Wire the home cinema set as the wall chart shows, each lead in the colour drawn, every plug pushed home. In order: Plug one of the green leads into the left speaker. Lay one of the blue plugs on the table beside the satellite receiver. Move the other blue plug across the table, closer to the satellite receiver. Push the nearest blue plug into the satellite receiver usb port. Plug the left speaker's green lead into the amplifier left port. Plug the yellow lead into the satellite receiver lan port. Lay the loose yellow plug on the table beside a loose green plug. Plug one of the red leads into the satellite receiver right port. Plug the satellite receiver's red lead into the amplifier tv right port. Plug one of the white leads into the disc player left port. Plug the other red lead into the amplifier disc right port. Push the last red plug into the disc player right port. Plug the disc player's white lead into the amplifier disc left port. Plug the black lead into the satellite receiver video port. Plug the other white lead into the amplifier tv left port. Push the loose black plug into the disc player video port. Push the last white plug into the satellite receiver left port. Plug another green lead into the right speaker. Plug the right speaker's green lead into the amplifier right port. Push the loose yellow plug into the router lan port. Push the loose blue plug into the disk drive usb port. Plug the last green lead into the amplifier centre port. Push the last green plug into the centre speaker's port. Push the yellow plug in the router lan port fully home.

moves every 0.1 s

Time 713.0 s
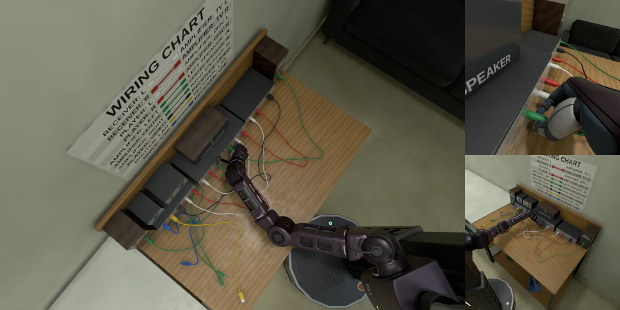C575 R499799333462587531563500578003t510529604i513553606m505537553r491536547l482535543e545769248

R505494496t502493500i500506499m500499504r500498505l501498502
R507488495501499501500t502495501i500503500r500499503l500498504
R510483493501498501500m500500506r500498505l500499503
R512479491t501499500i500499500m500500504r500499504l500500502
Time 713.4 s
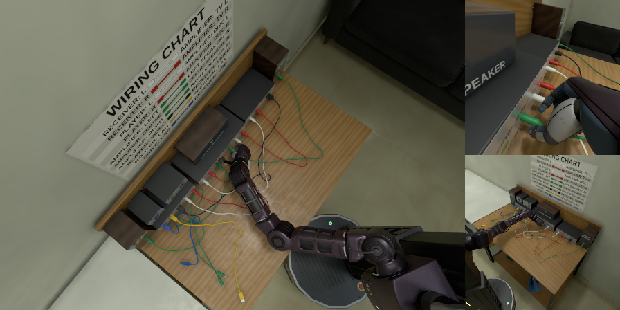C575 R502794331460586531561500579012t511522604i513558605m506536558r492535551l482533546e545770244

R513478490t501500500m500500504r500499504l500501503
R509485493r500500502
Rm500500502r500500501l500500501
Rl500500501
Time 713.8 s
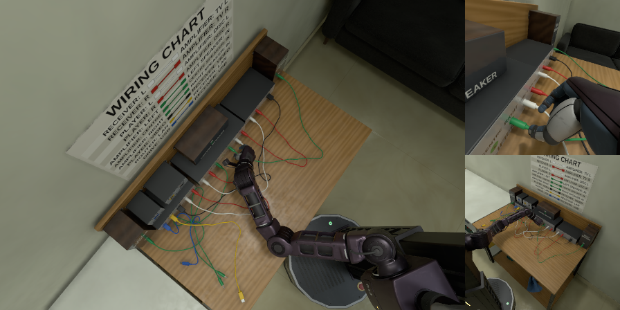C575 R505788328460586531560500580012t512522604i513557605m506536562r492534555l482534549e544769240

hold
R502498499
R506495496l501499501e498496493
R512491491e496492485
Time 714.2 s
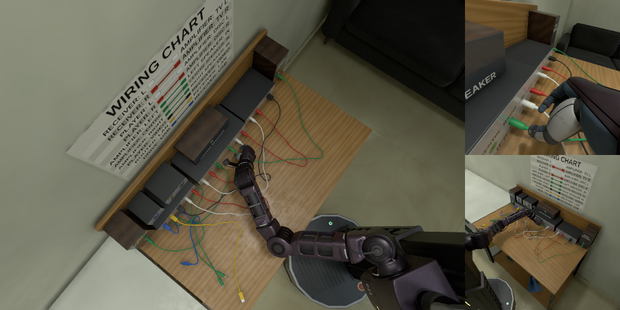C575 R506788328460587531561500580012t512522604i513557605m506536562r492534555l482534550e544768238

R518486486e497493480
R522483483
R523483483
R521484484
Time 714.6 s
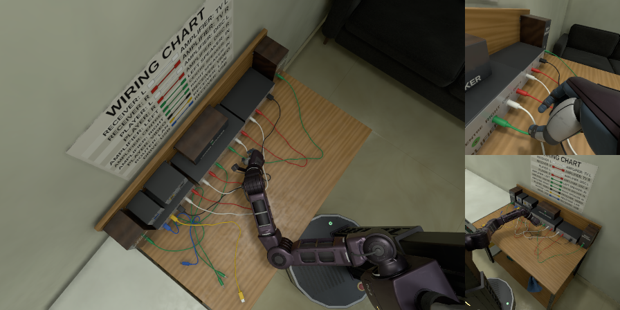C575 R515781322460586531560500580012t512522604i513557605m506536562r492534555l482533550e543766229

R513490490
hold
hold
hold
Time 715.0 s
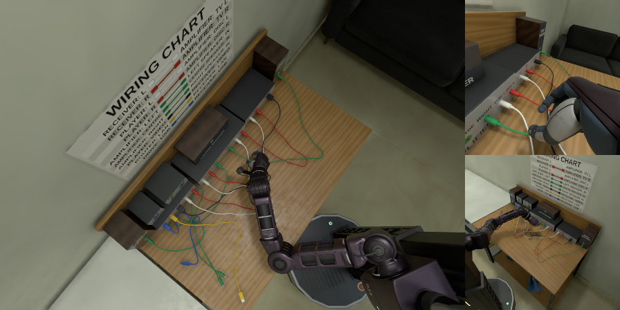C575 R518779319460587531561500580012t512522604i513557605m506536562r492534555l482533550e543766227

R501499499 B500500501
B502501508
B506502520
B511503535
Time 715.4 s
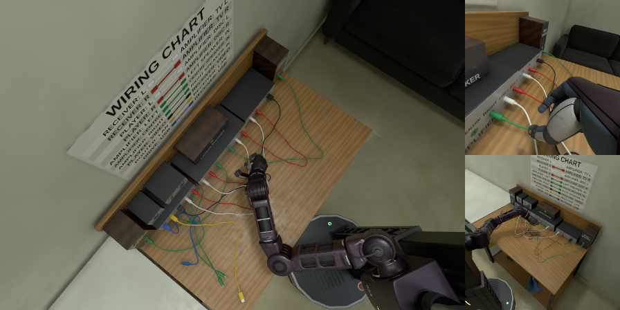C575 R514779315459587529558500581012t512522604i513557605m506536562r492534555l482533550e542766223

B515505549
B518507559
B520508566
B522508571
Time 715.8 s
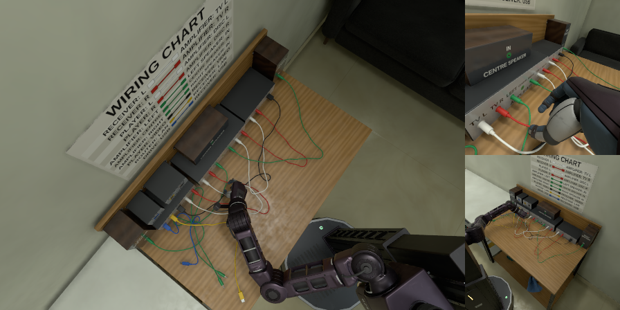C575 R492779285455587522544500590012t512522604i513557605m506536562r492534555l482533550e535766200

B522508573
B521508570
B519507564
B517506555
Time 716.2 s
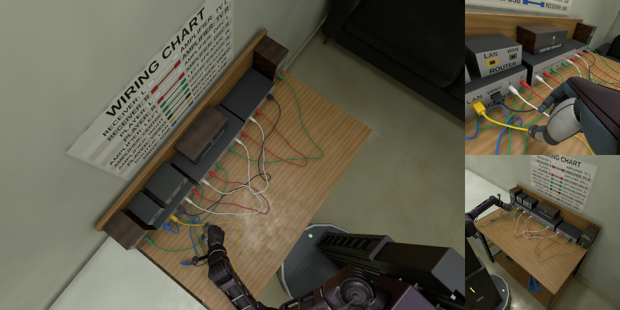C575 R472779244452587512524499597012t512522604i513557605m506536562r492534555l482533550e532766170

B514505545
B509503532
B505502517
hold
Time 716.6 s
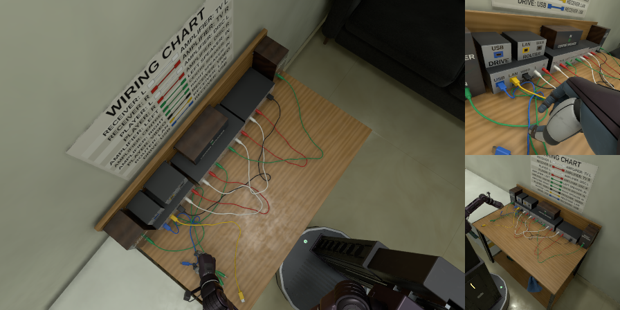C575 R465779223450587507514499599012t512522604i513557605m506536562r492534555l482533550e533766155

hold
hold
hold
hold
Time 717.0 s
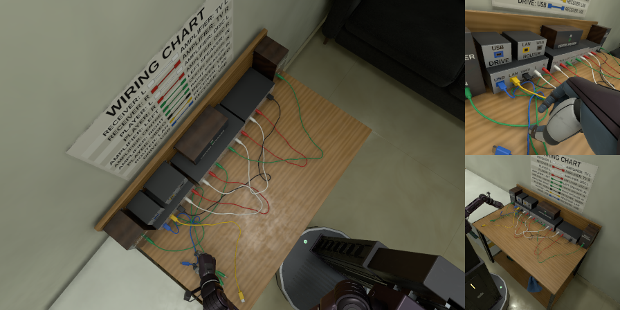C575 R465779223450587507514500599012t512522604i513557605m506536562r492534555l482533550e533766155

R501499500e499490494
Re497472485
Re496457480
R502499500t500499500e495450483
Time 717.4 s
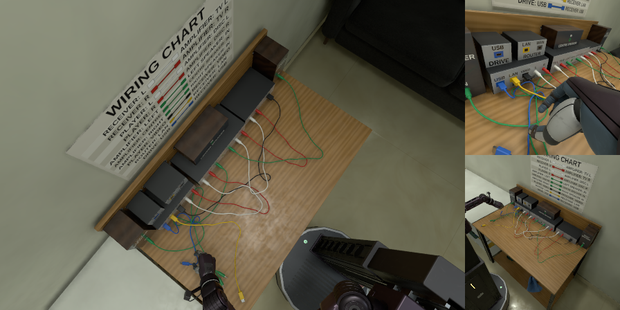C575 R465779223450586507513500599012t512522604i513557605m506536562r492534555l482533550e532755150

Re495450489
Re495449494
Re494450500
hold
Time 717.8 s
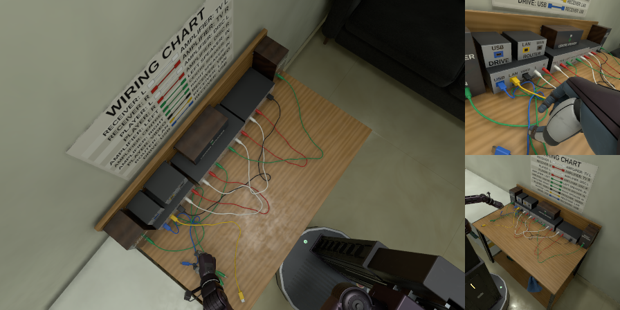C575 R465779223450586507513500599013t512521604i513557605m506536562r492534555l482533550e530733147

hold
hold
hold
R501499499
hold
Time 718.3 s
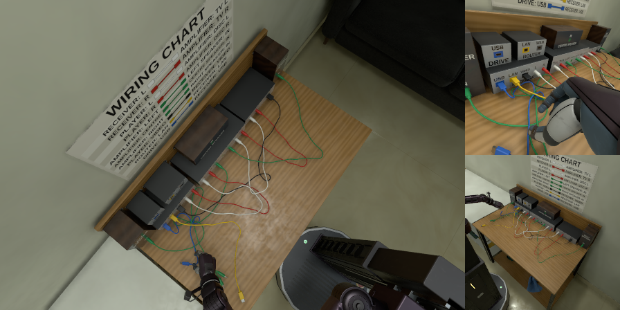C575 R466779223450587507514500599013t512521604i513557605m506536562r492534555l482533550e530732147

hold
R505500498500496500500e493420525
R512502494500489500500e492387545
R513503484498480501500
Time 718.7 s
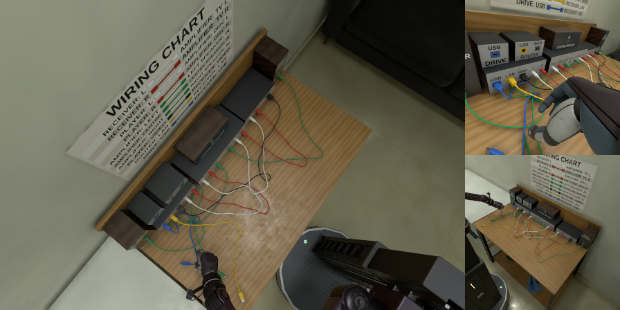C575 R468779225451587508511497599013t512521604i513557605m506536562r492534555l482533550e528709155

R514504482498477501500
R515504487499480500500
R515503492500482500500
R514503493500482500500
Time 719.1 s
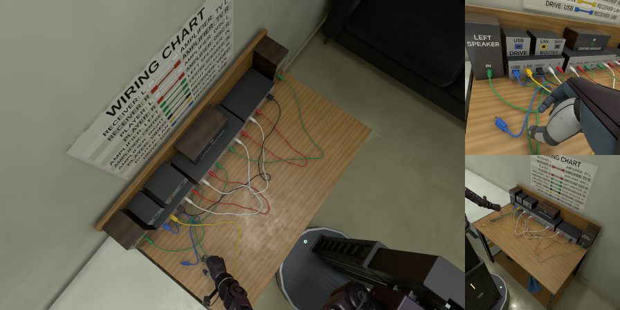C575 R474781218451587490480499598013t512521604i513557605m506536562r492534555l482533550e529692168

R513503493500482500500
R513503493500481500500
R513502494500481500500
R512502494500482500500
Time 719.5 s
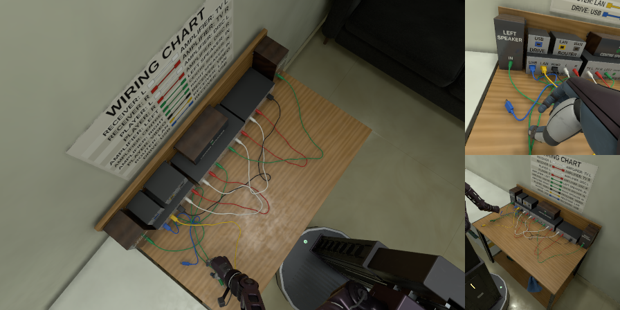C575 R480782214455587477453499588013t512521604i513557605m506536562r492534555l482533550e528687179

R512503494499482500500
R511503494499481500500
R511502494500482500500e497497526
R511502494500482500500
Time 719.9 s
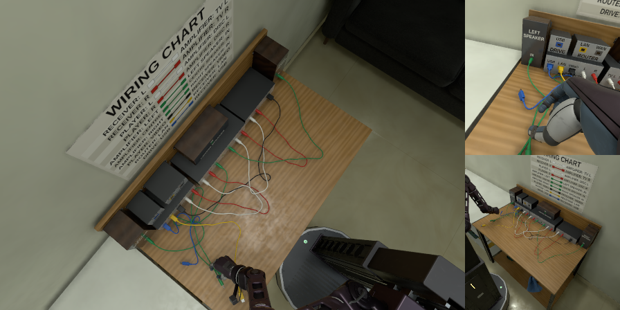C575 R484784211463587466431499572013t512521604i513557605m506536562r492534555l482533550e526685189

R511502494500482500500
R511503493500481500500
R511503493500482500500
R511502493500482500500e498502519
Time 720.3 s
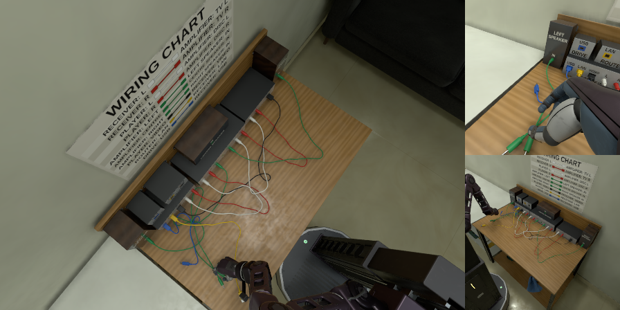C575 R489785208474587457414499551013t512521604i513557605m506536562r492534555l482533550e525686197

R511502493500482500500
R511502493500481500500
R511503493500481499500
R511503493500482500500
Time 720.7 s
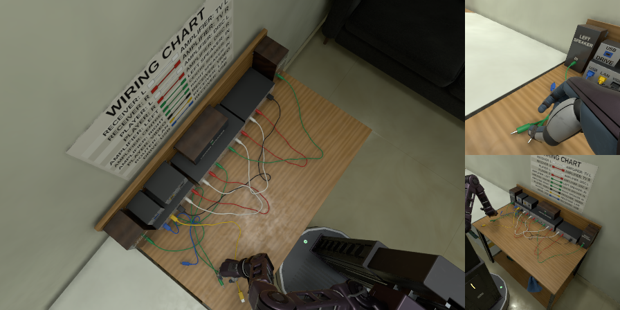C575 R494786205488587452403500525013t512521604i513557605m506536562r492534555l482533550e524687203

R511503492499482500500e498504511
R512503492500482500500e499504511
R512503492500482500500
R512504491500482500500
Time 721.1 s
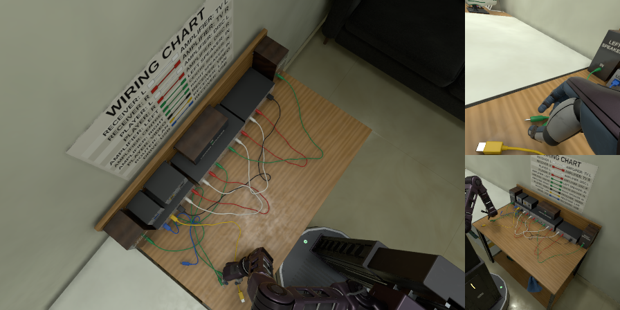C575 R499788202501587450400499498013t512521604i513557605m506536562r492534555l482533550e524689206

R513506489500482500500
R511509489500482500500
R508513489500482500500
R505511492500488499500
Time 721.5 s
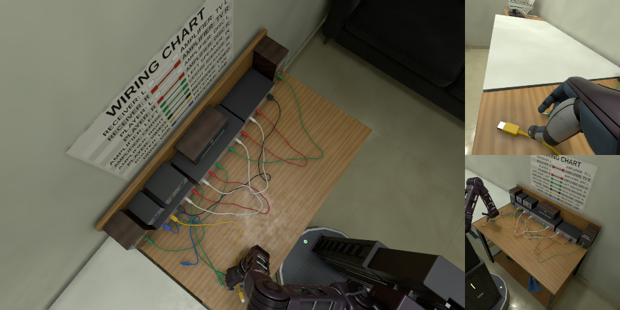C575 R504792197514587452404499471013t512521604i513557605m506536562r492534555l482533550e521693207

R502505496500495499500
hold
hold
R501501498
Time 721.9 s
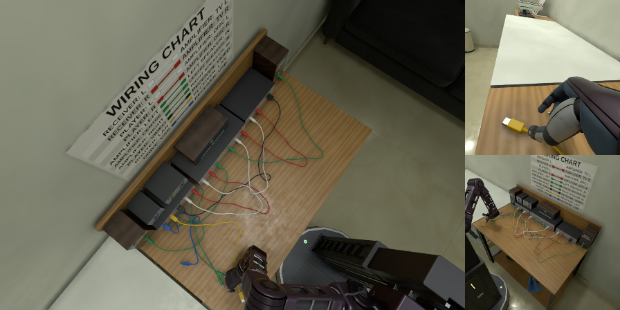C575 R505793196517587453406500466013t512521604i513557605m506536562r492534555l482533550e521694207

R504510491
R507519485500499500500
R507522484
R505521487500499501500e493518510
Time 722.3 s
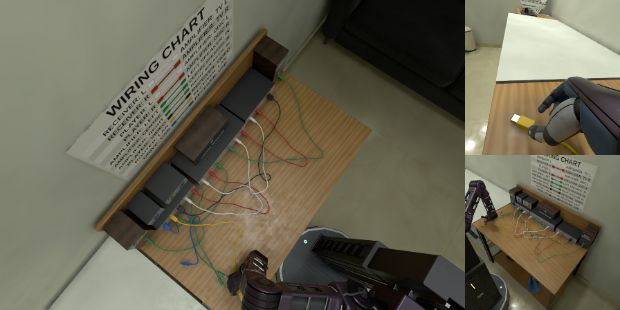C575 R507800191517587453406500466013t512521604i513557605m506536562r492534555l482533550e518699208

R503518492e494516510
R502514497
R501507499
hold
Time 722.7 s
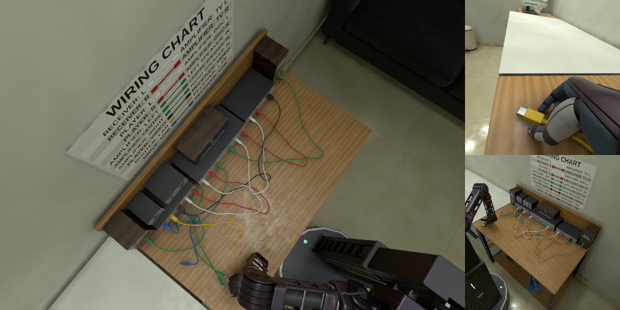C575 R507806190517587453406500465012t513522604i513557605m506536562r492534555l482533550e516705211

hold
Rt499504500i500496500
hold
Ri500496500
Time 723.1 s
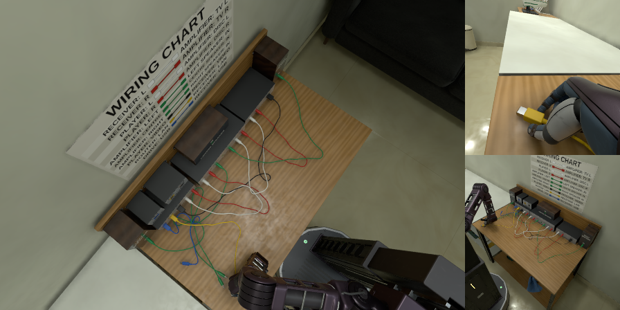C575 R507806190517587453406500465009t513523604i513554605m506536562r492534555l482533550e516705211

Rt499505500i500496500
R500501499i500496500
Rt499505500i501495500
hold
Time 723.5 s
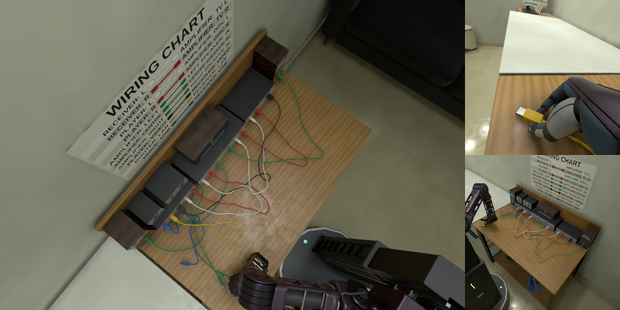C575 R508806190517587453406500465006t514524605i513551606m506536562r492534555l482533550e516705211

Rt499506498i501496498
Rt499510497i501492497m500500498r500500498l500500498
Rt500514496i502489496m500500497
R500499499500500500500r500500497l501500498
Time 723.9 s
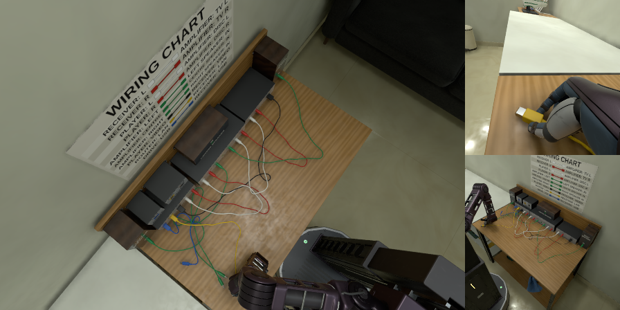C575 R508806190517587453406500465005t514525605i514549605m506536560r492534553l482533548e516705211

R500496499m500500497l501500498
R500492499t500511497i501491497m500500497r500500498
R501488499t500507498i500494498r500500498l500500498
R501486499t501505498i500495498m500500497r500500498l500500498
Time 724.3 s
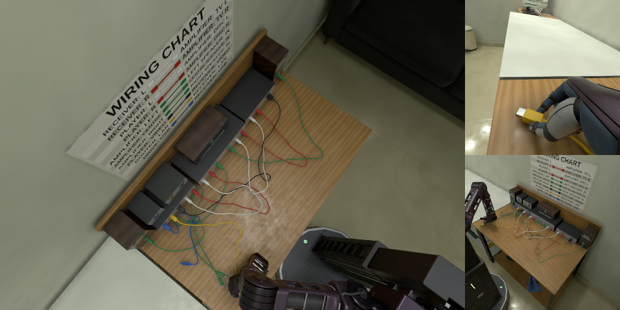C575 R507802189517587453406500465005t513526605i513550605m506537557r492533551l482533546e517702210

R501486499r500501498
R501489500l500501499
hold
hold
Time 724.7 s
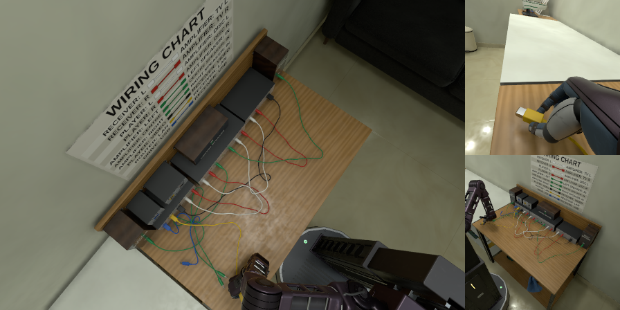C575 R507799190517587453406500465005t514526604i513550605m506537555r492534550l482534545e519698208

hold
hold
Rm500500501
R501500498
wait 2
R500500500
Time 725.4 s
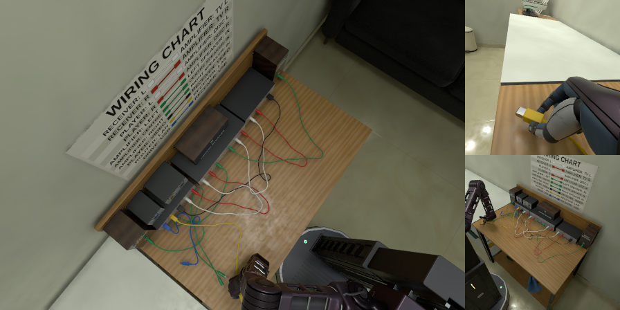C575 R507799189517587453406500465005t514526604i513550605m506537556r492534550l482534545e518698208

hold
R501499500t501507498i501494498
R501491499t501509498i501492498m500501499r500501500
R501481499r500501499l500501499
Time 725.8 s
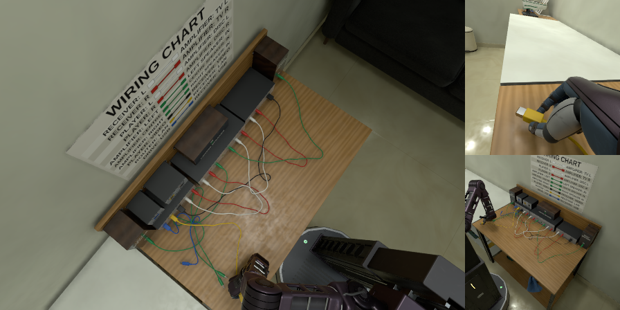C575 R507798189517587453406500465005t514526604i513550605m506537556r492535549l482534545e519697207

R501471499m500501498
R501465499t501508498
R501464499t501509498i501490497r499501499l500500499e521469491
R501467500t501510497i502489496m500500499
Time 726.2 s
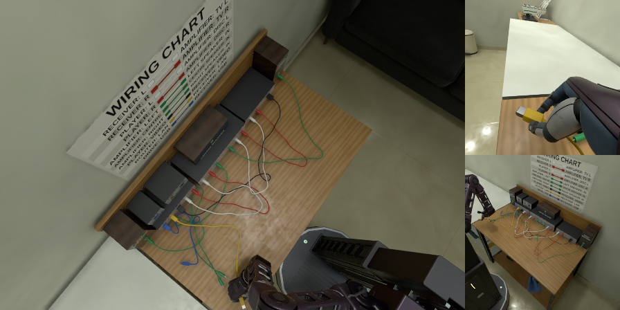C575 R507784189517587453406500465005t514526604i513550605m506538554r492535548l482535544e526684202

R501479500t501513496i502487495r500501499
Rt501508498i501492497
hold
hold
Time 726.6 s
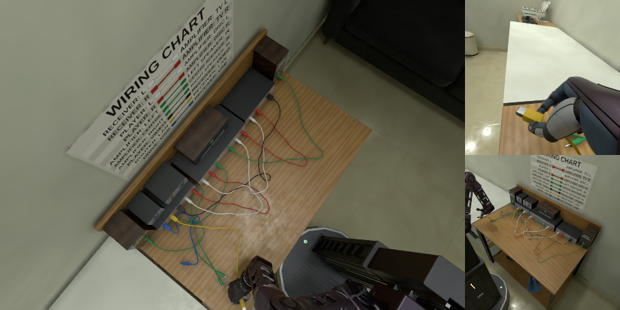C575 R507779189517587453406500465005t514526605i513550605m506538553r492536548l482535543e530680200

hold
B503501497
B509502489
R500500499 B518503477
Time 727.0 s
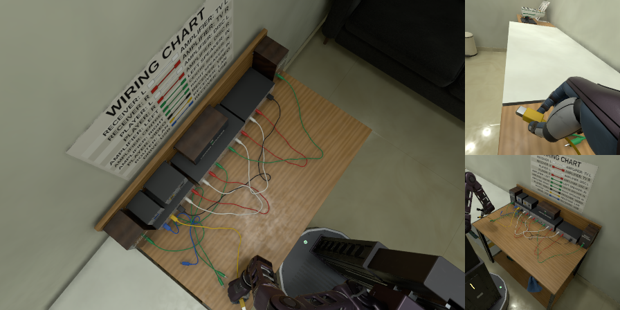C575 R507779190517587453406500466005t514526605i513550605m506538553r492536548l482535543e529680200

B528505465
B537507455
B544508446
B550508438
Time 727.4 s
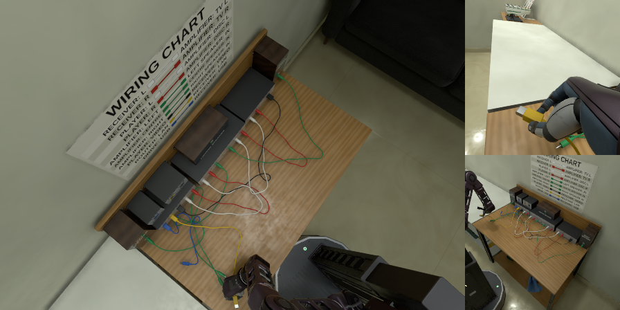C575 R501779192510587451402500479005t514526605i513550605m506538553r492536548l482535543e524680200

B555508432
B559509427
B561509424
B562509423
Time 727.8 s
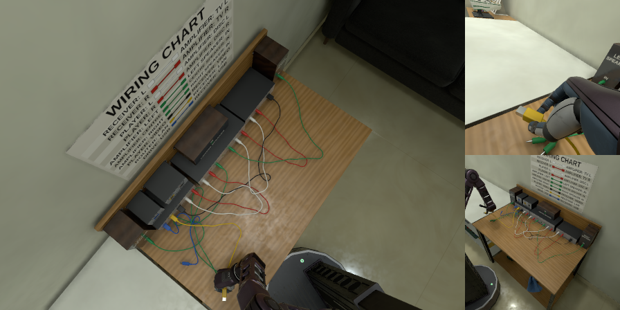C575 R491779198499587450400500501005t514526605i513550605m506538553r492536548l482535543e516680201

B562509423
B560508425
B557508430
B552508436
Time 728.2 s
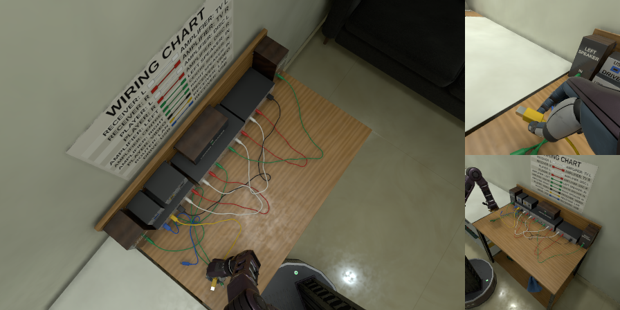C575 R483779207488587451403500524005t514526605i513550605m506538553r492536548l482535543e508680204

B546508443
B538507452
B530505462
B521504474
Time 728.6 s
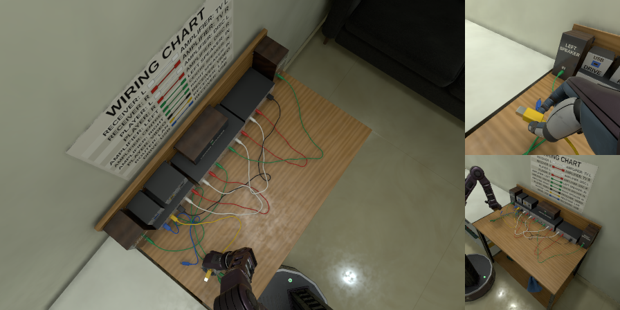C575 R478779214481587454407500538005t514526605i513550605m506538553r492536548l482535543e503680207

B512502485
hold
hold
hold
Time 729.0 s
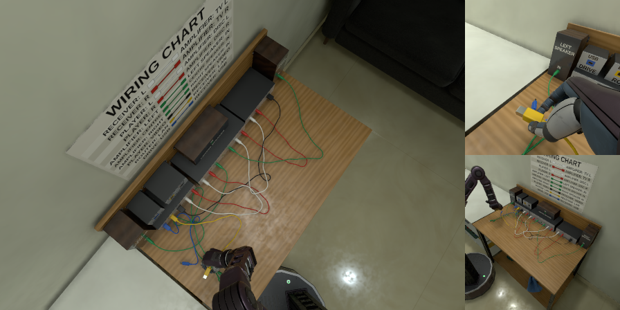C575 R478779215480587454408500540005t514526605i513550605m506538553r492536548l482535543e502680208

Rt499508498
hold
hold
hold
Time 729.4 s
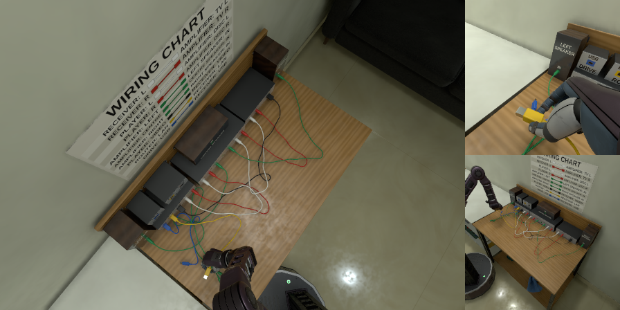C575 R478779215480587454408500540005t513526605i513550605m506538553r492536548l482535543e502680208

R497498508500506500500
R494496517500512500500
R493495521500516500500
R493496521500518500500
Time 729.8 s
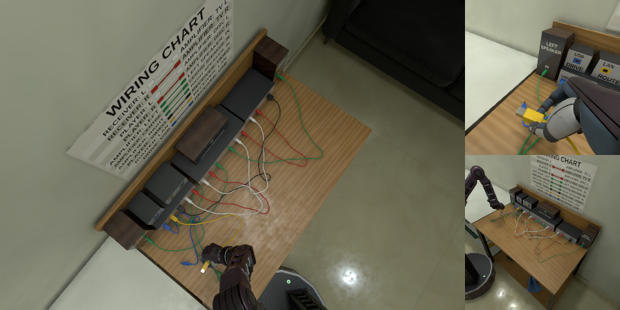C575 R476778222473586457416500553005t513526605i513550605m506538553r492536548l482535543e502679207

R493497520501519500500
R493497519501519500500t501510497i501491497
R494497518500519500500t502511497i502490497
R494498517500519500500t501510497i501491497e496499495
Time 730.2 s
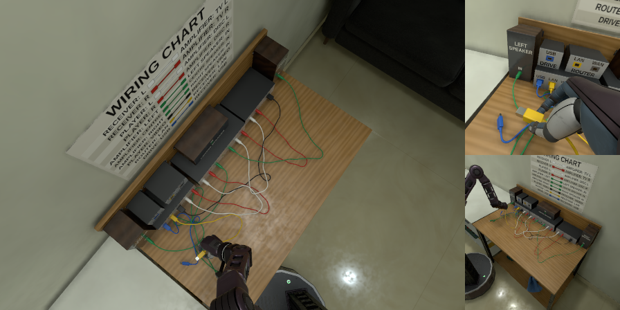C575 R472776231463587467434500575005t514526605i513550605m506538553r492536548l482535543e500679204

R494498516501519500500t501508498i501492498
R494498516501519500500t500509497i501491497
R494499515501519500500t501511497i502489497
R495499515500519500500t500508498i501492497
